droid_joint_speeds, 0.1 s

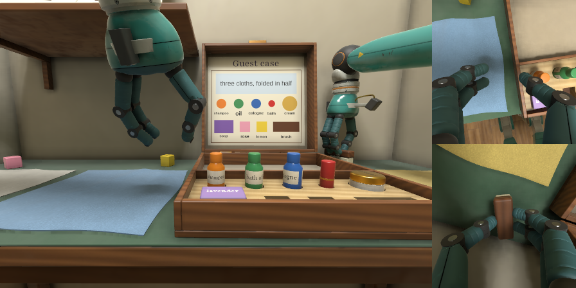R joints 108 60 -58 52 -98 98 84, 673 -348 47, 2 0 -100, -36 93 -1, 21, tips 0 -18 145, 12 19 147, -12 20 146. L joints 123 63 -70 134 -100 88 -2, 449 72 104, 43 -10 -90, -21 -98 0, 43, tips 0 31 145, 12 -30 146, -12 -30 146. Torso joints 336. Base. Head 0 7. Camera 182 0 119, 99 0 -12, 0 -100 0

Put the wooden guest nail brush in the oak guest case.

[0.03, 0.26, 0.08, 0.49, 0.10, 0.17, 0.08, 0.95, 0.000, 0.000, 0.000, 0.000, 0.000, 0.000, 0.000, 0.000, 0.000, 0.00, 0.00, 0.00, 0.00, 0.00, 0.00, 0.00, 0.65, 0.000, 0.000, 0.000, 0.000, 0.000, 0.000, 0.000, 0.000, 0.000, 0.000, 0.000, 0.000, 0.00, 0.00, 0.00]
